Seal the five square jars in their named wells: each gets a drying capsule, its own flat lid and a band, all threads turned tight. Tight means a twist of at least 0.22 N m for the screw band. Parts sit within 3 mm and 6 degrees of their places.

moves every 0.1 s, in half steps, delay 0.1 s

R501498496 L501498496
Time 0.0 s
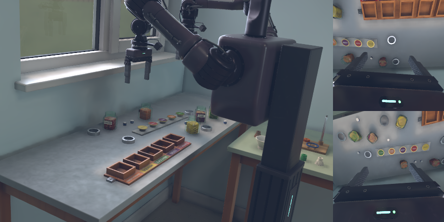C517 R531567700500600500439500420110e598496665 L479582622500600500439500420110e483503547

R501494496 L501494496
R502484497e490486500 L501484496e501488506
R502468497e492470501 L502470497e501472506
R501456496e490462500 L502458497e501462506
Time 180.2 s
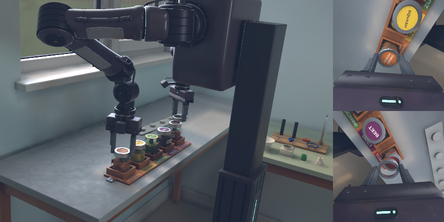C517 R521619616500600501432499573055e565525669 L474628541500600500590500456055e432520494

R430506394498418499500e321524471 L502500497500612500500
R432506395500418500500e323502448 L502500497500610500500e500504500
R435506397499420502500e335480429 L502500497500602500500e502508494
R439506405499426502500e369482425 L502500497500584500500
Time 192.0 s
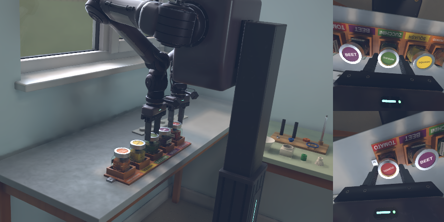C517 R523627623500600500434500424055e573529668 L499627582500600500453500412055e453509550

hold
hold
hold
hold
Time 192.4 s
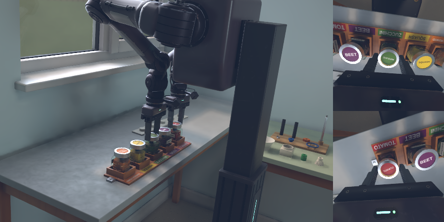C517 R522627623500600500435500424068e573529668 L499627582500600500453500412060e453509550

R501500498
R501500498500474500500e496494502 L500498497500476500500
R501498498500428500500 L500498497500430500500
R500498497500398500500 L500500497500400500500
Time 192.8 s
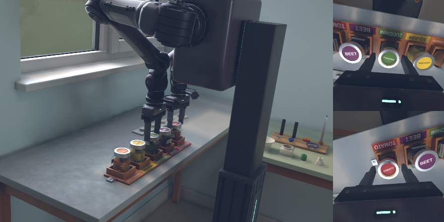C517 R523627623500600500448500415068e573528668 L499627583500600500467500406068e451511549

R500500497500388500500 L501500496500392500500
R500498497500388500500e493492502 L501500498500392500500
R502498497500388500500 L501500498500392500500
R501498498502388501500 L501498496500392500500
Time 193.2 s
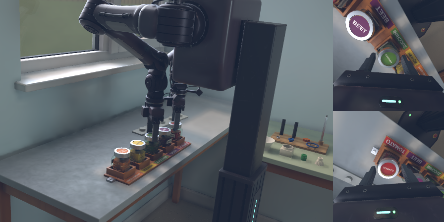C517 R522627623500600500530500405068e572527668 L499627583501600500547500412068e448520544

R501500498502388501500 L502498497500392503500
R502500497500388500500e493492502 L501500498499392502500
R501498498500388500500 L500500497500392500500
R500498497500388500500 L500500497502392501500
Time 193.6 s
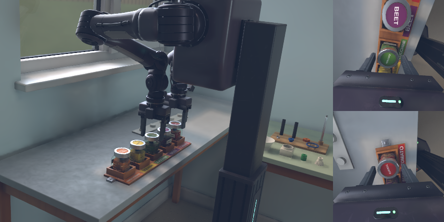C517 R523627623500600500592500461068e571526669 L499627583500600500597500477068e446529540

R502498497500388500500 L502500497500392500500e500508497
R501498498500388500500 L501498496500392500500e502500501
R501498498502388501500 L501498498500392500500e502494504
R500500497502388501500 L501500498500392500500
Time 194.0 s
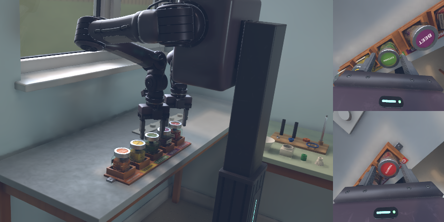C517 R522627623500600500589500546068e571525669 L499627582500600500582500557068e446530540

R500500497500388500500e490490503 L500498497500392500500e502502501
R500498497500388500500 L501498496500392500500e502500501
R500498497500388500500 L500498497500392500500e504494505
R502498497500388500500 L501500498500392500500e502496504
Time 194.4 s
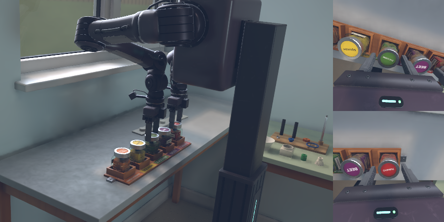C517 R522627623500600500522500597068e569523669 L499627582500600500513500599068e446530539

R501498498500388500500 L501500498500392500500e502502501
R501498498500396500500 L502500497500398500500e502502501
R500498497500408500500 L501498496500410500500e502494504
R501500496500432500500 L500498497500436500500
